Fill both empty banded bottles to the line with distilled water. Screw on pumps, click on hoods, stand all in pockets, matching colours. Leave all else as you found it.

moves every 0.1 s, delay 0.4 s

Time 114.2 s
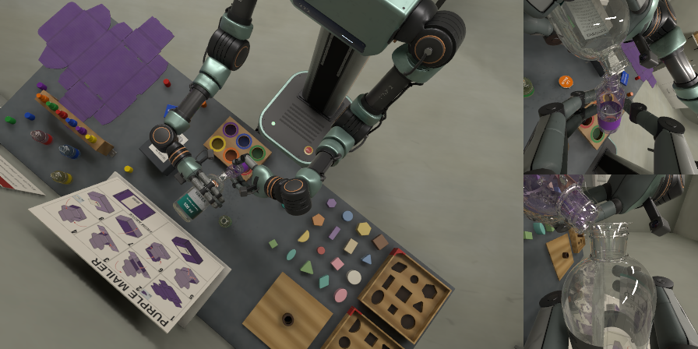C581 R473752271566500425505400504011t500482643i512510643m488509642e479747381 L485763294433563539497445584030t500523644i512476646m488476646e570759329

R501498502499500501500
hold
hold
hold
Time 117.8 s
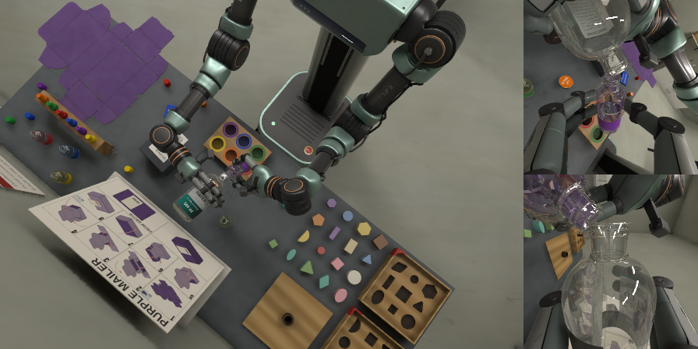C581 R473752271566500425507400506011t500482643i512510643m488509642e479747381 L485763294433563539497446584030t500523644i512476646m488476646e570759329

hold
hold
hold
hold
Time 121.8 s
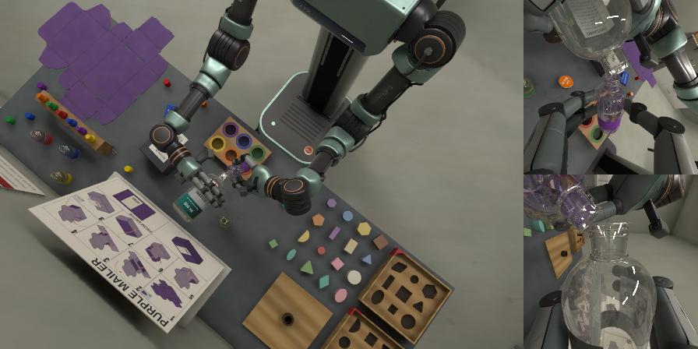C581 R474752271566500425508401507011t500482643i512510643m488509642e480747381 L485763294433563539497446584030t500523644i512476646m488476646e570759329

hold
hold
hold
hold
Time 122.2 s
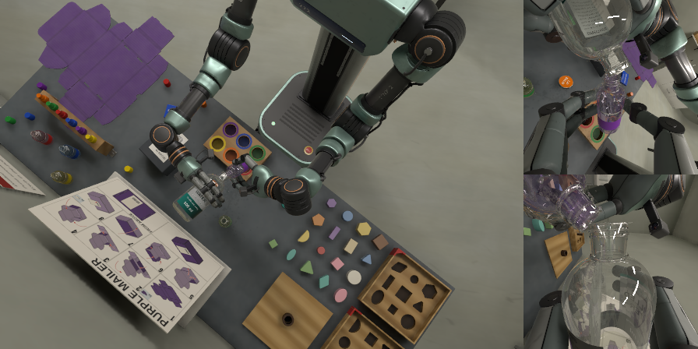C581 R473752271565500424508401508011t500482643i512510643m488509642e480748382 L485763294433563539497446584030t500523644i512476646m488476646e570759329

hold
hold
hold
R501499501500499500500
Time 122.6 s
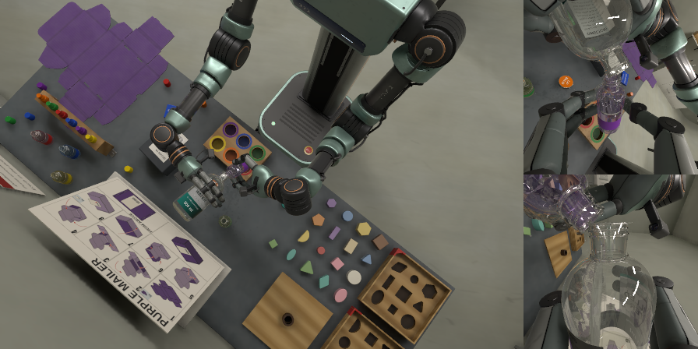C581 R474752271565500424508401508011t500482643i512510643m488509642e480748382 L485763294433563539497446584030t500523644i512476646m488476646e570759329

hold
hold
R501499501501500500500
R501500501502500498500
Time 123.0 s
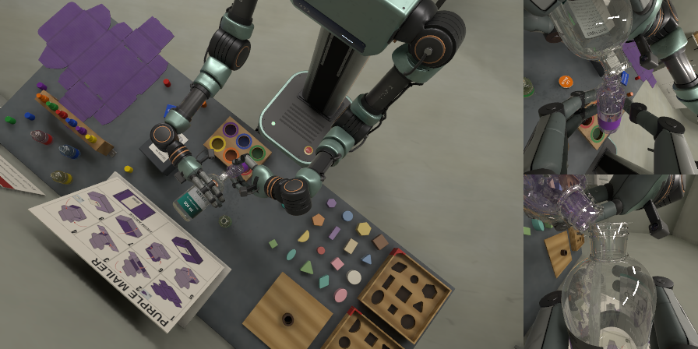C581 R474752271566500425508401508011t500482643i512510643m488509642e480748381 L485763295433563539497446584030t500523644i512476646m488476646e570759329

R501501501503500497500
R500501501504500496500
R500501501504500496500
R500501501504500497500
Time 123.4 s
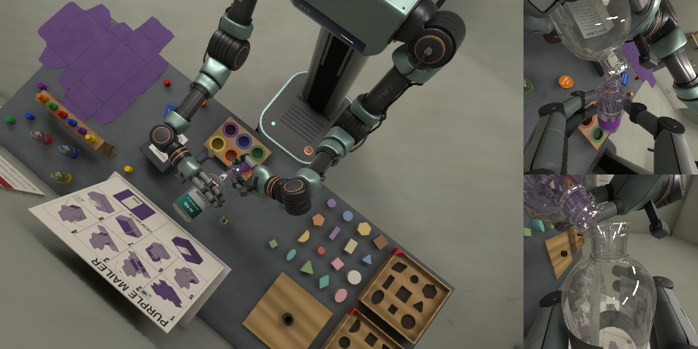C581 R474752271566500425507400507011t500482643i512510643m488509642e479747381 L485763294433563539497446584030t500523644i512476646m488476646e570759329

R500500500503500497500
R500499500503500497500
R500499500502500498500
R500499501502500498500
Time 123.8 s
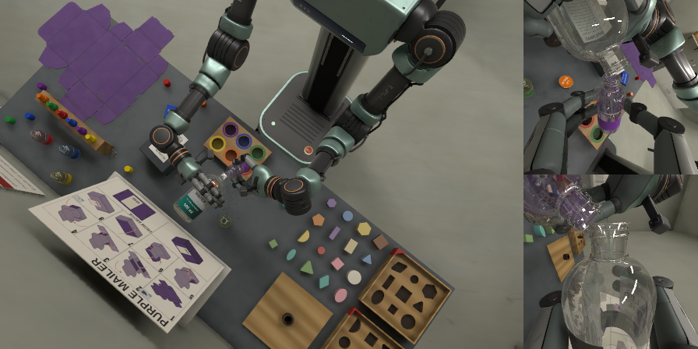C581 R473753270566500425501400501011t500482643i512510643m488509642e479747381 L485763294433563539497446584030t500523644i512476646m488476646e570759329

R500499501
hold
hold
hold
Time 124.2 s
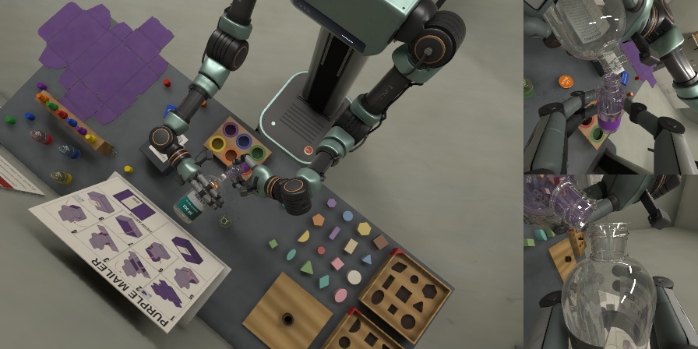C581 R473753270566500425497400498011t500482643i512510643m488509642e479746380 L485763294433563539497446584030t500523644i512476646m488476646e570759329

hold
hold
hold
hold
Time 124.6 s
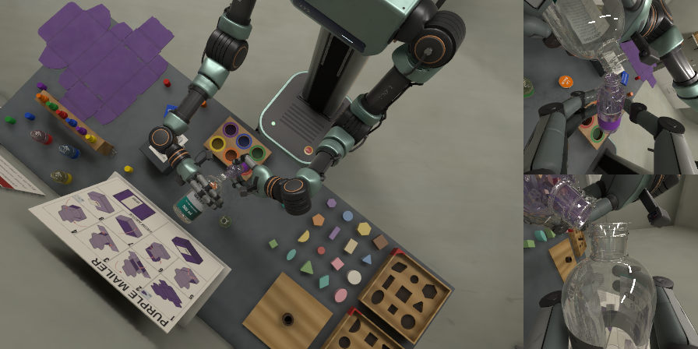C581 R473754270566500425497400497011t500482643i512510643m488509642e478746380 L485763294433563539497446584030t500523644i512476646m488476646e570759329

hold
hold
hold
hold
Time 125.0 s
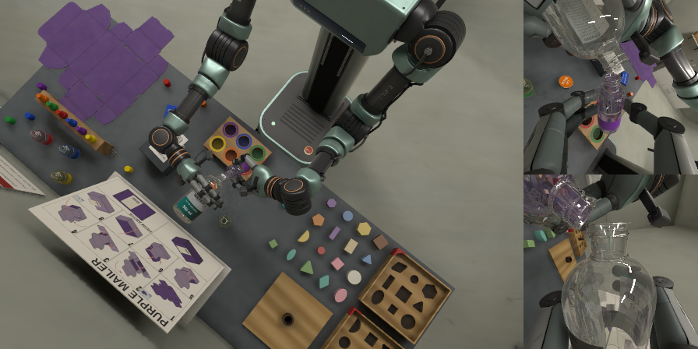C581 R473754270566500425497400497011t500482643i512510643m488509642e478746380 L485763294433563539497446584030t500523644i512476646m488476646e570759329

hold
hold
hold
hold
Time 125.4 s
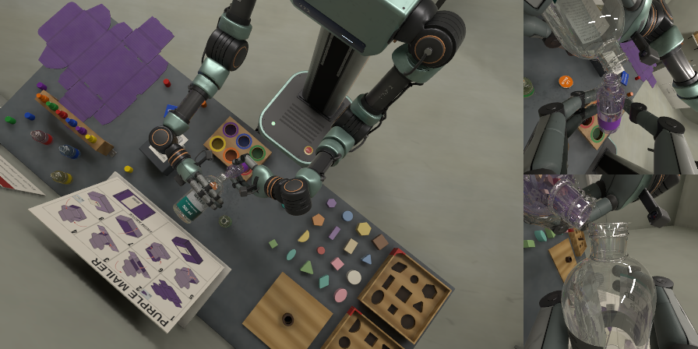C581 R473754270566500425497400497011t500482643i512510643m488509642e478746380 L485763294433563539497446584030t500523644i512476646m488476646e570759329

hold
hold
hold
hold
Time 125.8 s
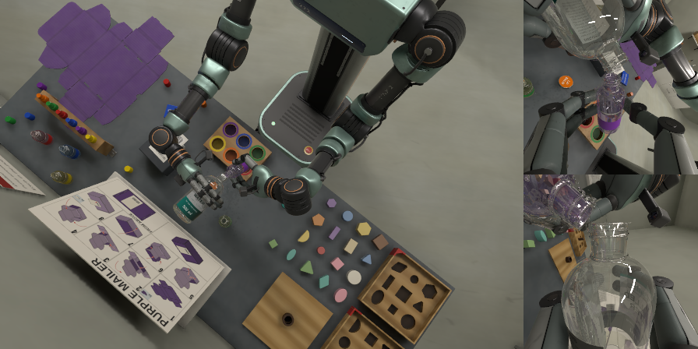C581 R473754270566500425497400497011t500482643i512510643m488509642e478746380 L485763294433563539497446584030t500523644i512476646m488476646e570759329

hold
hold
hold
hold
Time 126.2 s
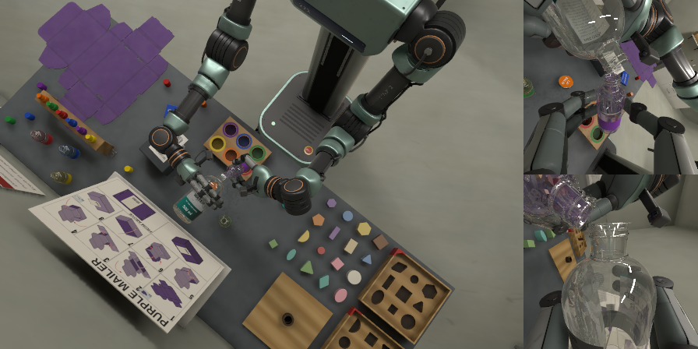C581 R473754270566500425497400497011t500482643i512510643m488509642e478746380 L485763294433563539497446584030t500523644i512476646m488476646e570759329

hold
hold
hold
hold
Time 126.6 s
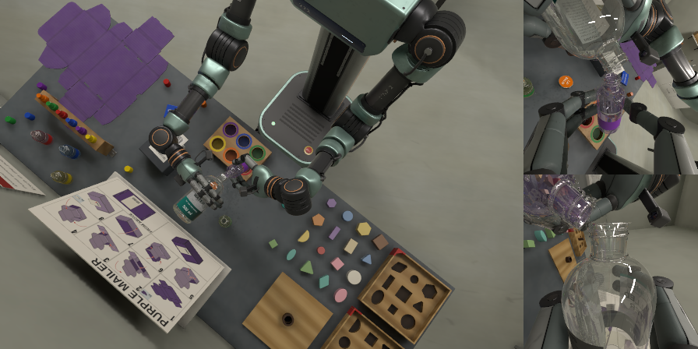C581 R473754270566500425497400497011t500482643i512510643m488509642e478746380 L485763294433563539497446584030t500523644i512476646m488476646e570759329

hold
hold
hold
hold
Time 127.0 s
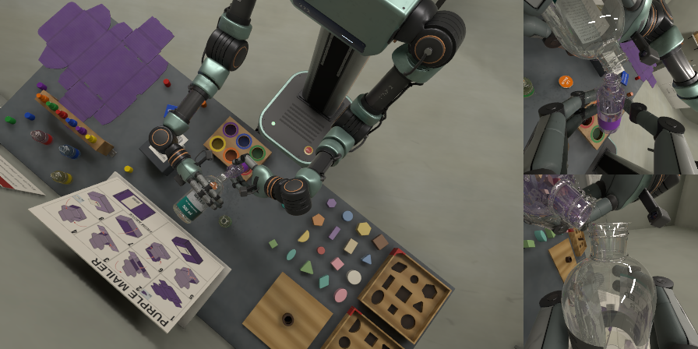C581 R473754270566500425497400497011t500482643i512510643m488509642e478746380 L485763294433563539497446584030t500523644i512476646m488476646e570759329

R500498501501500499500 L504495500
R500498501502500498500 L507491497
R500499500504501496500 L512485494
R499499500506501494500 L515481492
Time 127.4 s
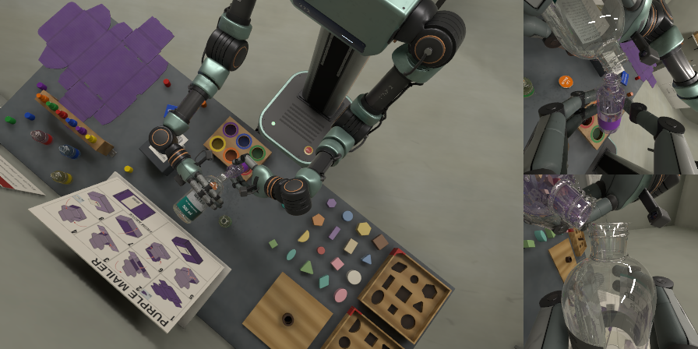C581 R473754270566500425497400497011t500482643i512510643m488509642e478746380 L485763294433563539497446584030t500523644i512476646m488476646e570759329

R499499499507500492500 L513483492
R497499499509500490500 L508489493
R497500498510500489500 L503495496
R497501498510500489500
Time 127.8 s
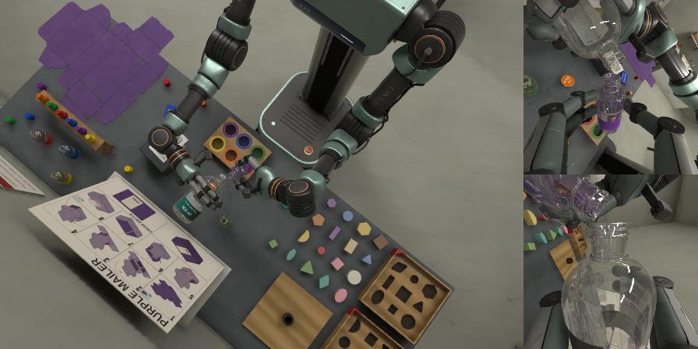C581 R472754269566500425491401492011t500482643i512510643m488509642e478746380 L489758292433563539497446584030t500523644i512476646m488476646e572758325

R497500499510500489500
R497500499510500489500
R498499499510500489500
R498498499510500489500
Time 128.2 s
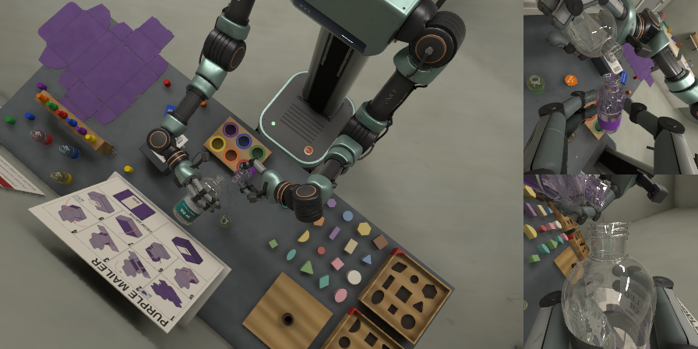C581 R471755268566500425476405479011t500482643i512510643m488509642e476743378 L491755290433563539497445584030t500523644i512476646m488476646e573757322

R499499500511500488500
R499498500511500488500
R499497500511500487500
R500497501511500488500
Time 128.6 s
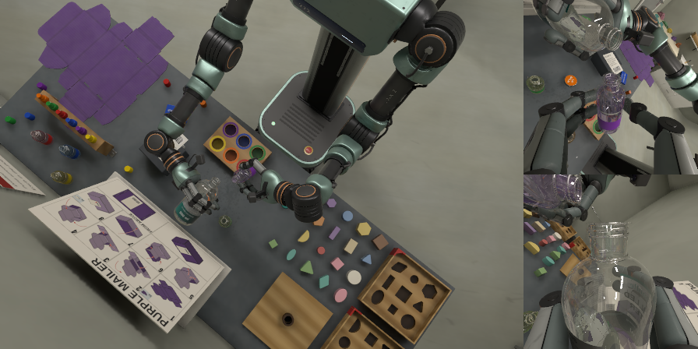C581 R469755267566501425463413467011t500482643i512510643m488509642e475741377 L491755290433563539497446584030t500523644i512476646m488476646e573757322

R502500504511500487500
R503503508511500487500
R506510516512500487500
R509515522511499488500
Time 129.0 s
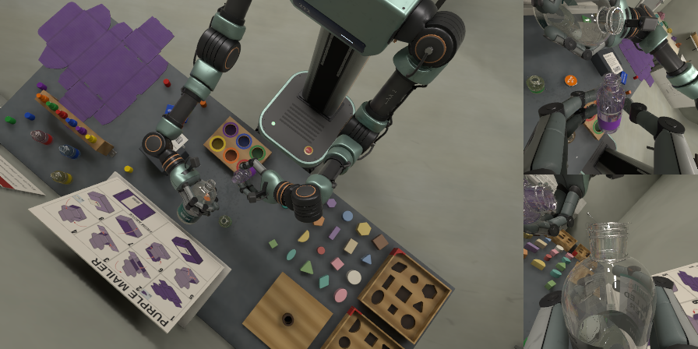C581 R469755266566501425447430452011t500482643i512510643m488509642e473738376 L491755290433563539497445584030t500523644i512476646m488476646e573757322

R512519527511499487500
R512518528511500487500
R513518529512500487500
R513517529511500488500
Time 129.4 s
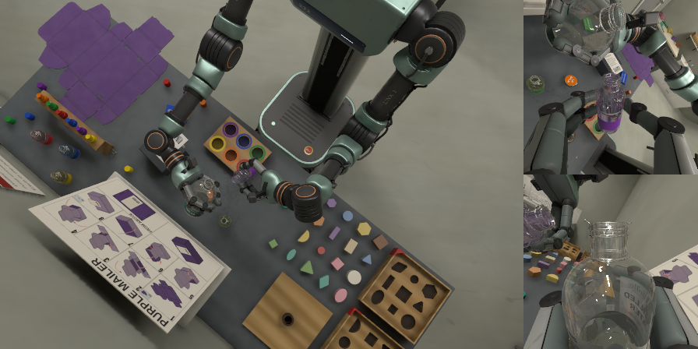C581 R470759271567501426436450442011t500482643i512510643m488509642e476745380 L491755290433563539497445584030t500523644i512476646m488476646e573757322

R513517527511500488500
R513515525510500488500
R512511521509500490500
R511509518507500492500
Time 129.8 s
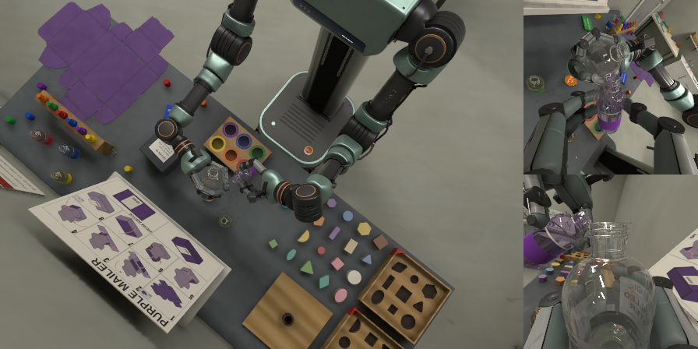C581 R475767282567501426429472435010t500482643i512510643m488509642e482755390 L491755290433563539497445584030t500523644i512476646m488476646e573757322

R508505512505500495500
R505502508503500497500
R503500504
hold
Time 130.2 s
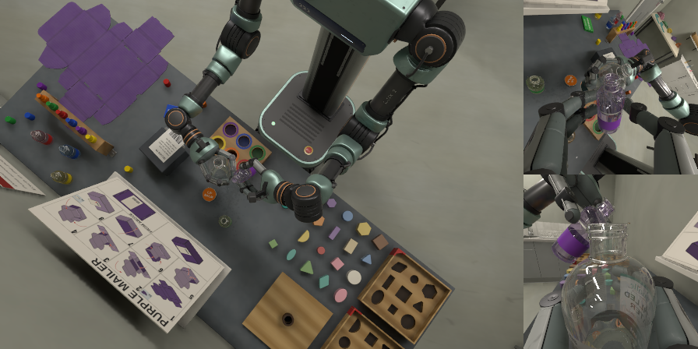C581 R480773291567501425426492433010t500482643i512510643m488509642e488761399 L491755290433563539497446584030t500523644i512476646m488476646e573757322

hold
hold
hold
hold
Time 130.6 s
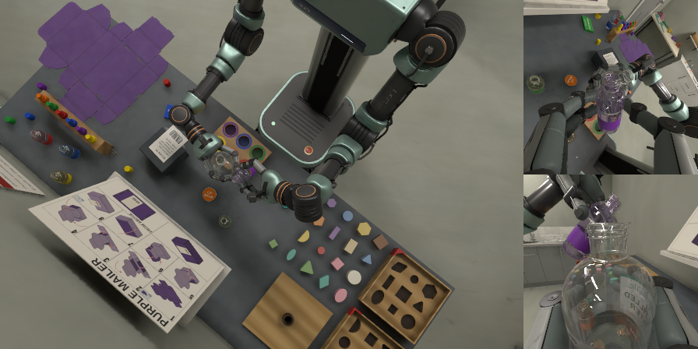C581 R481774293567502425426496433010t500482643i512510643m488509642e489763400 L491755290433563539497446584030t500523644i512476646m488476646e573757322

hold
hold
hold
hold
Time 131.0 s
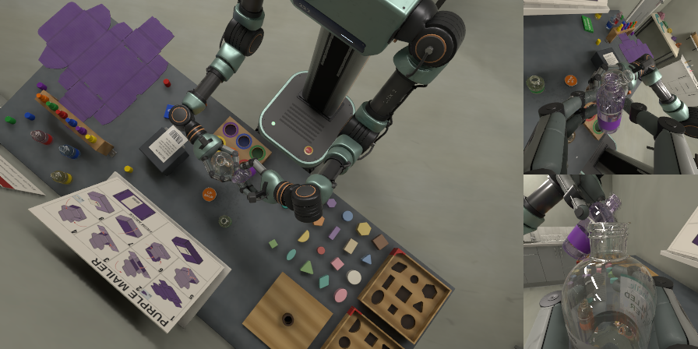C581 R481774293567501426426496433010t500482643i512510643m488509642e489763400 L491755290433563539497446584030t500523644i512476646m488476646e573757322

B502504500
B506514500
B511528500
R503500496 B516540500
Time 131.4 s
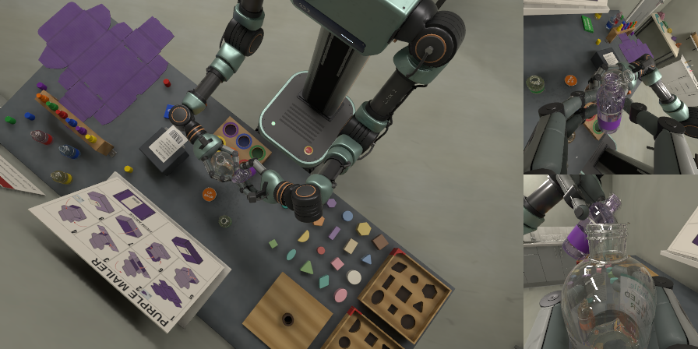C581 R481774293567501426426496433010t500482643i512510643m488509642e489763400 L491755290433563539497446584030t500523644i512476646m488476646e573757322

B521550501
B524557501
B524559501
B523556500
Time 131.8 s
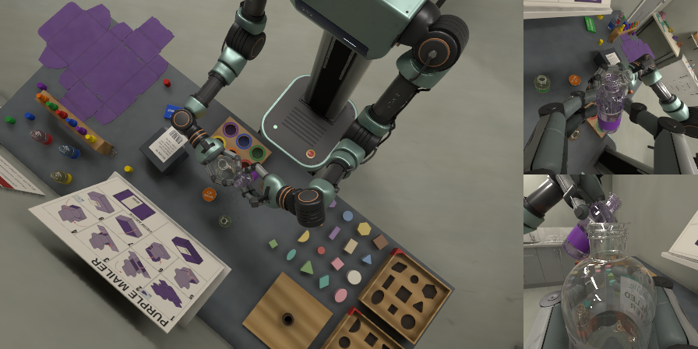C581 R485774285567501425426496433010t500482643i512510643m488509642e494762391 L495755282433564538497446584030t500523644i512476646m488476646e579757313

B520549500
B517540501
B512529501
B506514500
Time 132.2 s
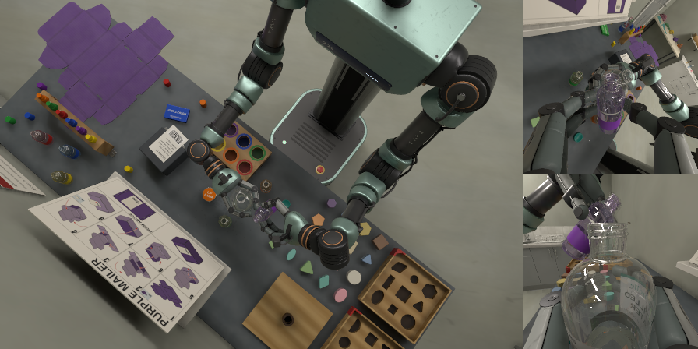C581 R498774263567502426426496433010t500482643i512510643m488509642e504762374 L508755260433563539497445584030t500523644i512476646m488476646e588757296

hold
hold
hold
hold
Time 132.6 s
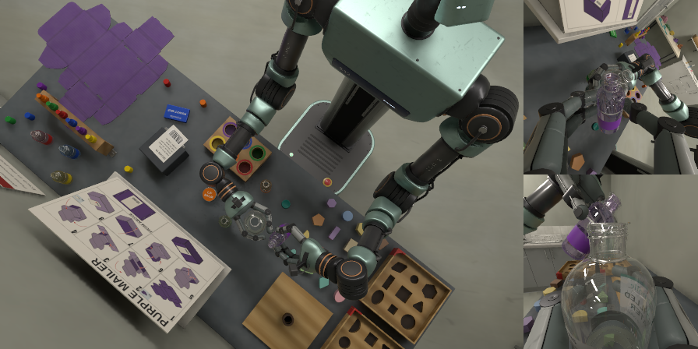C581 R507774248567502426426496433010t500482643i512510643m488509642e514763357 L517755245433563539497445584030t500523644i512476646m488476646e598757279

L503500497
hold
hold
hold
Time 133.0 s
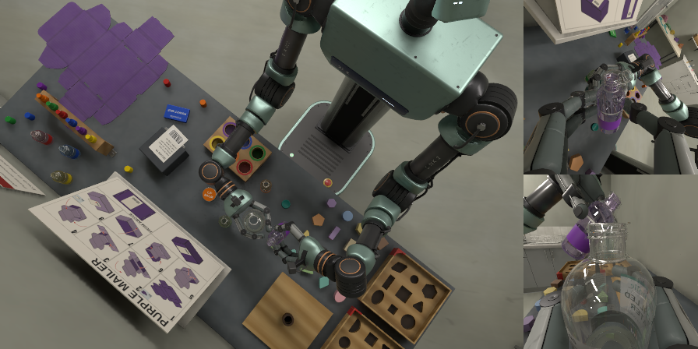C581 R505774251567501426426496433010t500482643i512510643m488509642e513762357 L515755248433564538497446584030t500523644i512476646m488476646e598757279

hold
hold
hold
hold
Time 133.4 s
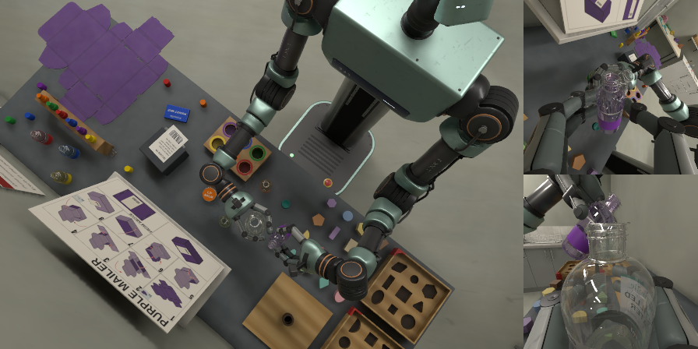C581 R506774249567502426426496433010t500482643i512510643m488509642e514762357 L516755246433563539497445584030t500523644i512476646m488476646e598757279

hold
R501500502
R502503504
R504509506
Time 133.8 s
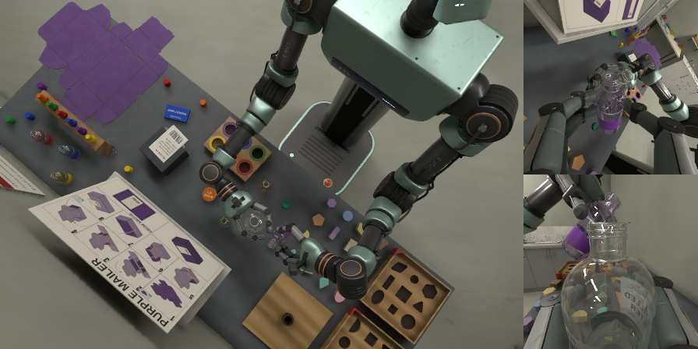C581 R506774250567501426426496433010t500482643i512510643m488509642e514762357 L516755247433563539497446584030t500523644i512476646m488476646e598757279

R505514508
R506519510
R507521511
R507520511
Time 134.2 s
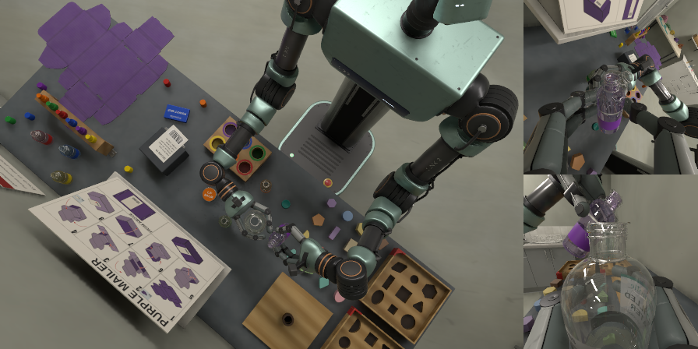C581 R506776250567501426426496433010t500482643i512509643m488509642e514763358 L516755247433563539497446584030t500523644i512476646m488476646e598757279

R506517510
R504511507
R503507505
R502502503
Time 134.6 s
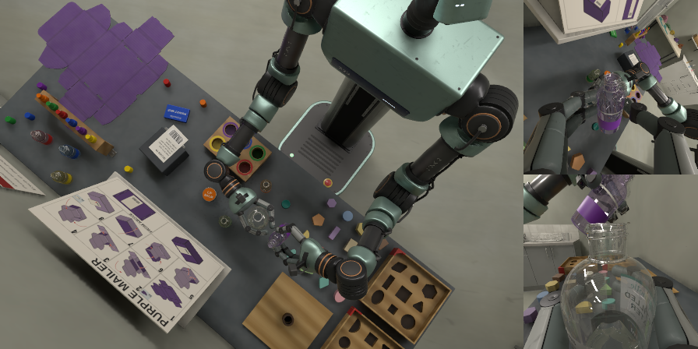C581 R509784254567501426426496433010t500482643i512510643m488509642e516764360 L516755247433563539497446584030t500523644i512476646m488476646e598757279

R501500502
hold
hold
hold
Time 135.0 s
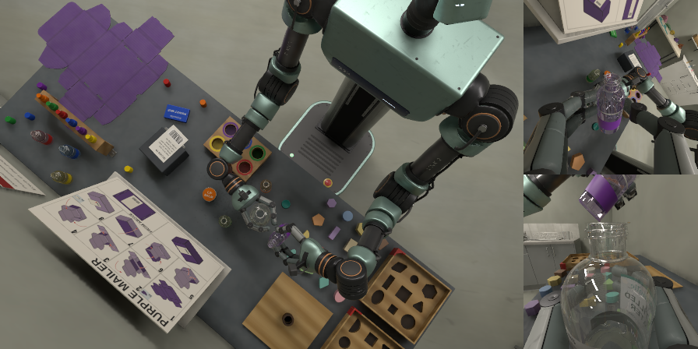C581 R510788256567501426426496433010t500482643i512509643m488509642e516765361 L516755247433563539497446584030t500523644i512476646m488476646e598757279

hold
hold
hold
hold
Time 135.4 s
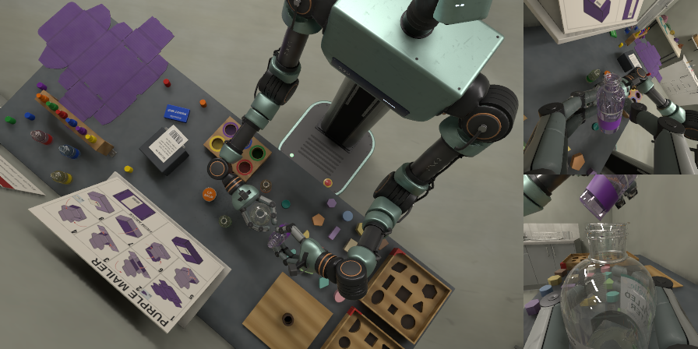C581 R510788256567501426426496433010t500482643i512509643m488509642e516765362 L516755247433563539497446584030t500523644i512476646m488476646e598757279

R501500501
R501502501
R501504501
R500505501
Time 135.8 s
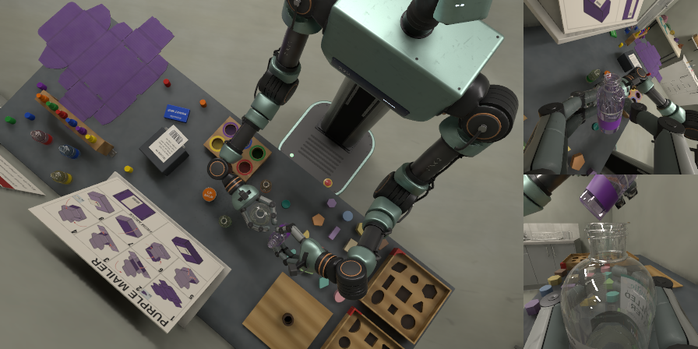C581 R510788256567501426426496433010t500482643i512509643m488509642e516765362 L516755247433563539497446584030t500523644i512476646m488476646e598757279

R500505501t500516494i500491498m500495499
R500505501
R501505501
R501505501
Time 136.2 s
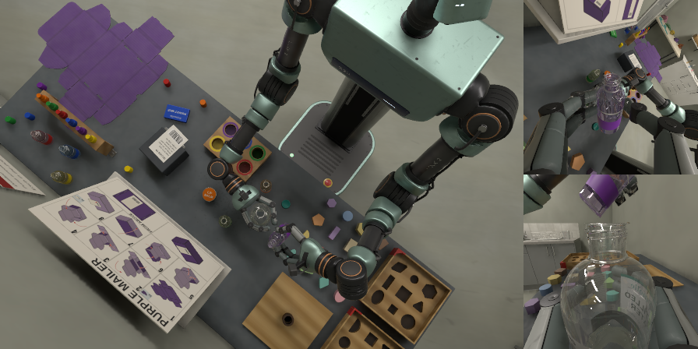C581 R510790256567501426426496433010t500483643i512509643m488509642e516764361 L516755247433563539497446584030t500523644i512476646m488476646e598757279

R501504501
R500504501
R500505501
R501505501
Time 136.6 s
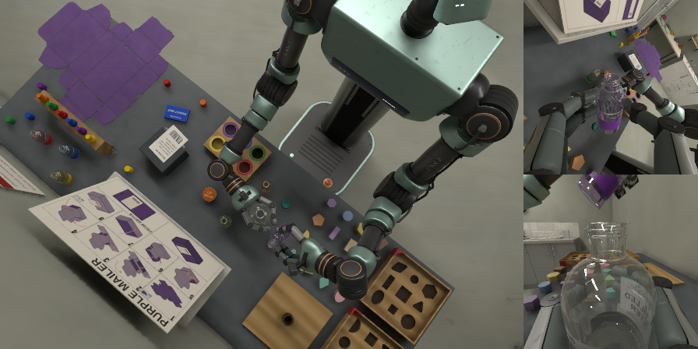C581 R510793256567501426426496433010t500482643i512510643m488509643e515764360 L516755247433563539497446584030t500523644i512476646m488476646e598757279

R501505501
R501504501
R501504501
R501504501
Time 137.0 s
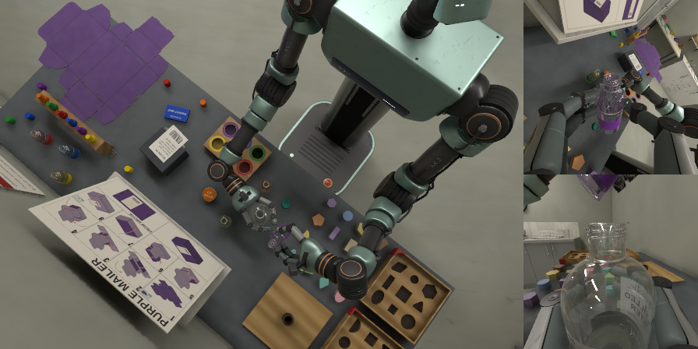C581 R510795256567501426426496433010t500482643i512510643m488509643e514764360 L516755247433563539497446584030t500523644i512476646m488476646e598757279

R500505501
R500505501
R501505501
R501505501
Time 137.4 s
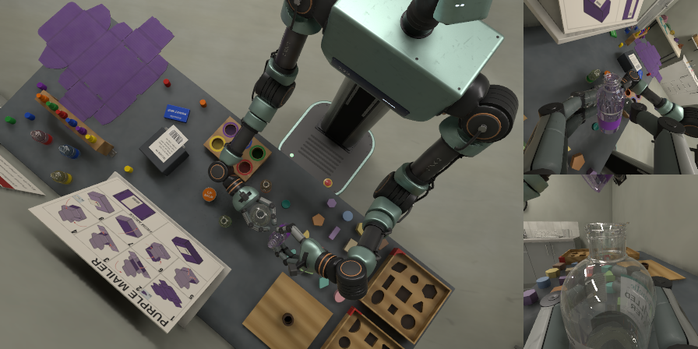C581 R510797256567501426426496433009t500483643i512510643m488509643e513763358 L516755247433563539497446584030t500523644i512476646m488476646e598757279

R501504501
R500504501i500490496
R501505501
R501498501
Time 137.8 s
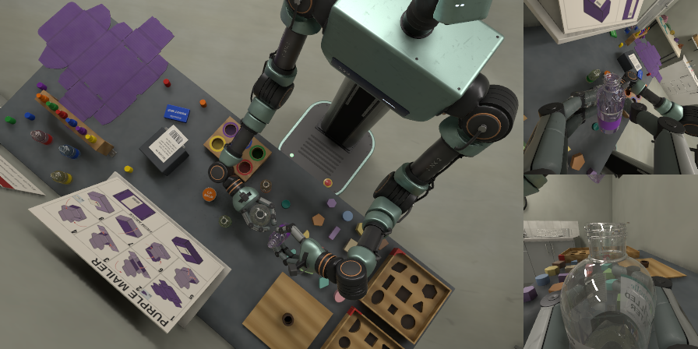C581 R510800256567501426426496433009t500483643i512510643m488509643e512762357 L516755247433563539497446584030t500523644i512476646m488476646e598757279

hold
hold
hold
hold
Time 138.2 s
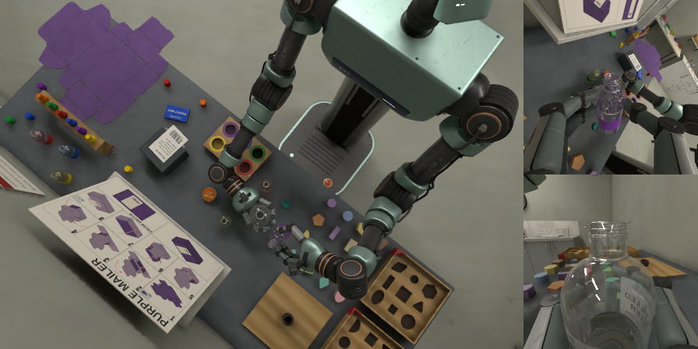C581 R510801256567502426426496433009t500483643i512509643m488509643e511761356 L516755247433563538497446584030t500523644i512476646m488476646e598757279

hold
Rt500513495i500493498 L501499501498500501500
Rt500506498i500497499m500498499 L500500499495501502500
Rt500499500i500501500m500501500 L499502497491502503500
